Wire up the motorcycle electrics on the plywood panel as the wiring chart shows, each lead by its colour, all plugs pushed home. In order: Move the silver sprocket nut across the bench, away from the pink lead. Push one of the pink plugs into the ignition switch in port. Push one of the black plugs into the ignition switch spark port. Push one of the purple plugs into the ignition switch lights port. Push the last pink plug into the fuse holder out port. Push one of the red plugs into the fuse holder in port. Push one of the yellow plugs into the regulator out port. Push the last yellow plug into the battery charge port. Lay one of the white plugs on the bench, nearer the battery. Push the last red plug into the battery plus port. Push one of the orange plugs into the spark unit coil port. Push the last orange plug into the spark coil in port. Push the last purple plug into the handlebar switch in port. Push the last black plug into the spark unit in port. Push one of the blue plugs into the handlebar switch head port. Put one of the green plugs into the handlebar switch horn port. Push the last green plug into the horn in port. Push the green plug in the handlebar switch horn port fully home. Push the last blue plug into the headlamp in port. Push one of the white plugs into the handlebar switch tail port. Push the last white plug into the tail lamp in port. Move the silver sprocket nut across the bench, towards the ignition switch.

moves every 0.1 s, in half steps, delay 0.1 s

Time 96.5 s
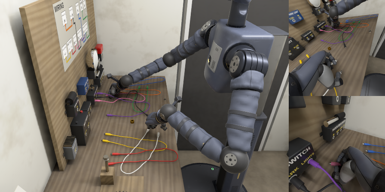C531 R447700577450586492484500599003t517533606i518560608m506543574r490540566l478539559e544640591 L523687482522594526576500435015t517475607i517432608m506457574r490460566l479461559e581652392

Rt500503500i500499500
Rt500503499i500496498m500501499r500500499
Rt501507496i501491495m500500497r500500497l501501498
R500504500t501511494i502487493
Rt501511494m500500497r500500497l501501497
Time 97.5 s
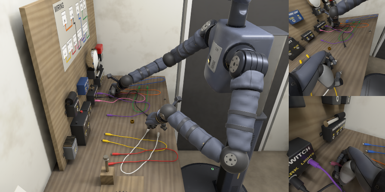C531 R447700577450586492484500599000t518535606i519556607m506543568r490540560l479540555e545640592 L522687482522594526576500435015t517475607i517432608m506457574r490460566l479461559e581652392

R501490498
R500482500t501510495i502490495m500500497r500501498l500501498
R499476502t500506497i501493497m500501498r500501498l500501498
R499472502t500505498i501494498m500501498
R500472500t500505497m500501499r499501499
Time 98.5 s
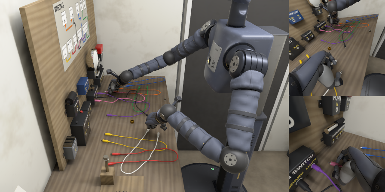C531 R446693577449586492484500599001t518534607i519555608m506545563r490542556l478542551e545638594 L522687482522594526576500435015t517475607i517432608m506457574r490460566l479461559e581652392

R524456486488502497500
R533444466478504495500t500507497i500494497r500501500e508486526
R533444440470506493500t501508496i501493496e502490514
R528454423466506493500t501509495i502492495e496502494
R519472408464506493500t501510495i502491495e491512476
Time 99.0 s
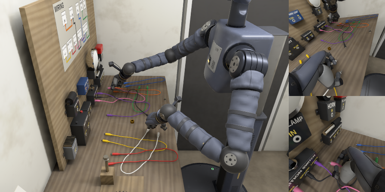C531 R454681567452585477488519597001t518534607i519555608m506545563r490543556l478542551e546637598 L523687482522594526576500435015t517475607i517432608m506457574r490460566l479461559e581652392

R511486402464506493500t500512494i501490494e483518464
R503494401465506495500t501510495i501491495e482520457
R497506400465506495500t501509496i502492496e484522449
R490514401465506495500t501506497i501495497m500501499e483522444
R482522402467504496500t500506497e485520441
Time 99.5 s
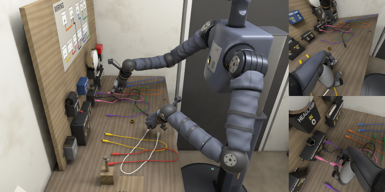C531 R456679539455576453496551586001t518534607i521555608m506545563r490543556l478542551e542642585 L522687482522594526576500435015t517475607i517432608m506457574r490460566l479461559e581652392

R475526410469504497500e485516441
R469532427472504498500t500507497i500494497
R466532448480502500500t501508496i501492496
R467526470489502500500t501509495
R472520485t501511495i502490495
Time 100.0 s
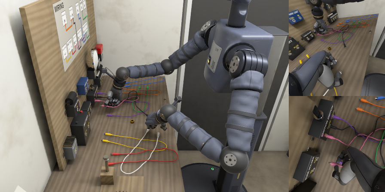C531 R448686519455563437500570571001t518534607i519555608m506546562r490543556l478542551e538645571 L522687481522594526576500435015t517475607i517432608m506457574r490460566l479461559e581652392

R479514493t501512494i502489494
R486510496t501511495i502490495
Rt500507496i500493496
R499502502t501507497i499494497
hold
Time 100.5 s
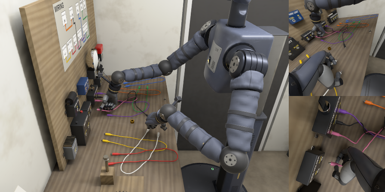C531 R444689517455563437501571570001t517534607i519555608m506546562r490543556l478542551e536644568 L522687482522594526576500435015t517475607i517432608m506457574r490460566l479461559e581652392

R500500500
hold
hold
R491500500500506496500
R482500501499510488500
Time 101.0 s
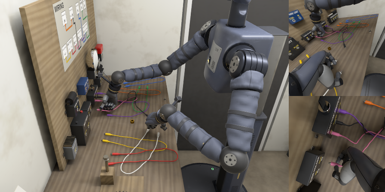C531 R443689517454564438503571570001t517534607i519555608m506546562r490543556l478542551e535643567 L522687482522594526576500435015t517475607i517432608m506457574r490460566l479461559e581652392

R478502499499512487500
R480502500499512488500
R484500502501508494500
R487500501501504498500
R491500500
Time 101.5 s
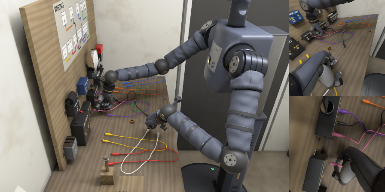C531 R438690517455567441514571569001t517534607i519555608m506546562r490543556l478542551e530639560 L522687482522594526576500435015t517475607i517432608m506457574r490460566l479461559e581652392

R491500500
R492500499
R494498499
hold
R495498502t501508496i501493496m500500501
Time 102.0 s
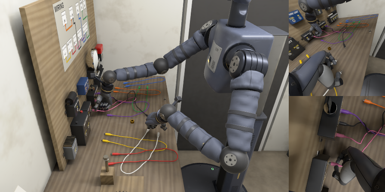C531 R437690517455567441514571569001t517534607i519555608m506546562r490543556l478542551e529637559 L523687482522594526576500435015t517475607i517432608m506457574r490460566l479461559e581652392

Rt501509495i502491495
R495498502t502511494i502490494
Rt502512494i502489494
Rt502513493i502488493
hold
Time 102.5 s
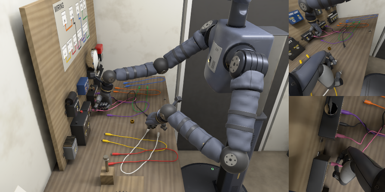C531 R436690517455567441514571569001t517535607i519555608m506545563r490543556l478542551e528637559 L523687482522594526576500435015t517475607i517432608m506457574r490460566l479461559e581652392

hold
hold
hold
R496496498t503515491i499486491
R493496497t504521487i500481486
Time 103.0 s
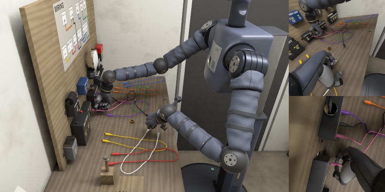C531 R436690518455567441515571569000t516535607i521555609m506546563r490543556l478542551e528637559 L522687482522594526576500435015t517475607i517432608m506457574r490460566l479461559e581652392

R490496498t505521486i502480485
R487496499t505521486
R482496501500500500500
R479496502
R477496503
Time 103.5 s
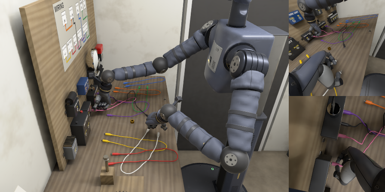C531 R435689517455567441515570569000t514536606i518556609m506546563r490543556l478542551e527635557 L523687482522594526576500435015t517475607i517432608m506457574r490460566l479461559e581652392

R475496502
R480496500
hold
R485496500
R491498500
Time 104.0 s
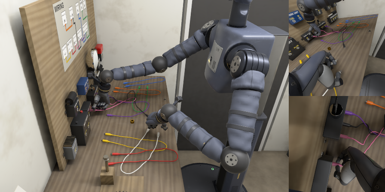C531 R433689517455567441515570569000t513536606i518556609m506546563r490543556l478542551e526634556 L523687482522594526576500435015t517475607i517432608m506457574r490460566l479461559e581652392

R498498499
R504498500
R507500499
hold
R504500500
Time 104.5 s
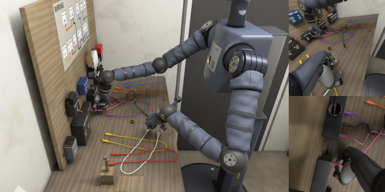C531 R434690517455567441514571569000t515536606i519556609m506546563r490543556l478542551e527636557 L522687482522594526576500435015t517475607i517432608m506457574r490460566l479461559e581652392

R504500500
hold
hold
Rt504519488i504482487m500499501r500500501 L501482498497492497500t500499499i500502499
Rt503509496i502492494m500498503r500499502l501498502 L499464497494484493500t500496499i501504499m500500499r500500499l500500499
Rt502498500i499505498m500499508r500499505l501497505 L494454495494476489500t500499500i500501500m500499500r500500501l500501500
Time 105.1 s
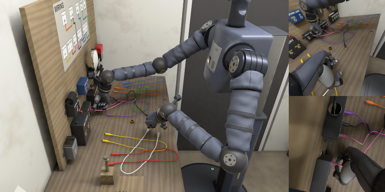C531 R434690517455567441514571569000t516536607i519556609m506544564r490543557l478541552e527636557 L522683481523594525580497440013t517473606i517434607m506457574r490460565l479461559e580652393

Rt502493500i499509499m500498508r500498505l501498507 L491450491494470484500t500497499i500502499m500500499r500500499l500500499
R504500500t501492501i498510500m500500506r500499504l500499506 L485452489494468484500t500501500i500501500m500500501r500500501l500500501
R504498502t500494500m500500503r500499504l500500503 L482460486494466484500t500498499i500503499m500500499r500500499l500500499
R510492507t500499500i500501500m500500502r500499505l500500502 L481466485496466485500t500500501i500500501m500500501r500500501l500500501
R520484513m500500502r500500505 L480470482497466483500t500497500i500502500m500500499r500500499l500500499
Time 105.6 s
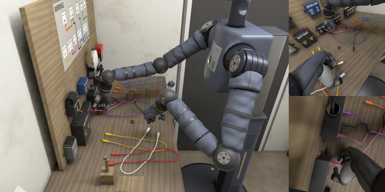C531 R436689518455567441515570569012t518528607i517566608m506543573r490540565l479539559e528637559 L518672478529591530593482467010t517471606i518436607m506457573r490460565l479461559e574653397

R534478517r500500505e522518545 L480472482498466484500t500500501i500499501m500500501r500500501l500500501
R551472518r500500501e528522554 L478476481498468486500
R569462527r500500498 L476480480499466487500
R578454535500498500500r500500498 L476482480501464487500
R570454540508486501500 L477484479502466490500
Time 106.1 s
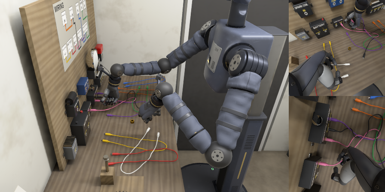C531 R451680525455567441514570570010t518529607i518565608m506543575r490540567l479539560e537643574 L512665473530587540595468499010t517471607i518435608m506457574r490460566l478461560e569654400

R555456544517476501500r500500499 L475486478501466492500
R541460545521470503500 L473490477503464493500
R535464544523468504500 L471494476503462493500
R531464544522468505500e514474557 L473496477504464495500
R528462545521468507500e515470559 L473496477503464499500
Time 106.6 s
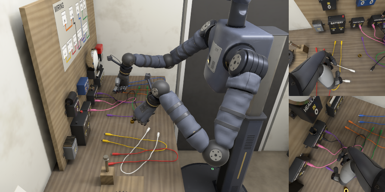C531 R463669537467577445491556583010t518529607i518565608m506543575r490540566l479539560e543639590 L504663467520583552587461529010t517471607i518435608m506457574r490460566l478461560e569655403

R527464547518468508500 L474498475502462501500
R527464547517468510500 L473500477501462503500
R525462551518470513500 L474504480500464504500
R524460555516470514500 L475506478499464506500
R524456559516468514500 L475508478497464507500
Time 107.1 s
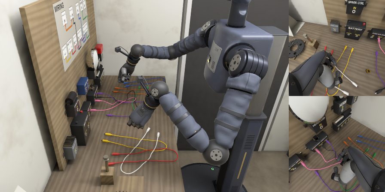C531 R471659551474582450461539584010t518529607i518565608m506543575r490540566l479539560e551631607 L496663460498583556573463557010t517471607i518435608m506457574r490460566l478461560e570657406

R525454562515468515500 L474510480497464507500
R527450571512468516500 L476512480494464508500
R527448576511470516500e574424575 L476514480493464510500
R524452570510476513500 L478518481491464509500
R518458558506480511500 L478520481490464508500
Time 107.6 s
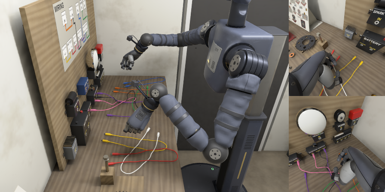C531 R477646571475585453434521572010t518529607i518565608m506543575r490540566l479539560e568614626 L488667454474584547551471581010t517471607i518435608m506457574r490460566l478461560e571660411

R512468542503486508500 L477524483489466510500
R508480530503492503500 L479526484487466510500
R504490515 L481530485485466509500
L482534487485466509500e492504527
L484540491484466506500e491504529
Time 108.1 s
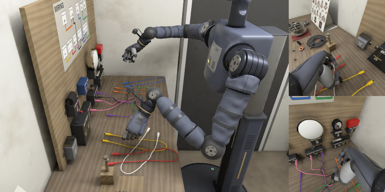C531 R479641578476585453429517568010t518529607i518565608m506543575r490540566l479539560e575606630 L482675449455586524524486596010t517471607i518435608m506457574r490460566l478461560e570662418

L486544492484468506500e490504533
L490544493485472504500
L495540496488478503500
R500500500499500502500 L498532499490484502500
L498524499493488501500
